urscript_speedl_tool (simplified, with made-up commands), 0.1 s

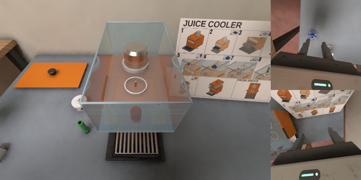R 341 98 253, 0 99 16, 100 0 -1, 80. L -524 367 159, 0 100 -1, 100 0 0, 40. Base. Head 0 51. Camera 445, 0 78 63, 100 0 0

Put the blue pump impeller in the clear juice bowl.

right: speedl(in_tool([0.000, 0.000, 0.000, 0.00, 0.00, 0.00]), a=5)
right: rq_move(70)
left: speedl(in_tool([0.001, -0.040, 0.020, 0.00, 0.00, 0.00]), a=5)
left: rq_move(161)
set_base([0.000, 0.000, 0.00])
set_head([0.00, 0.00])
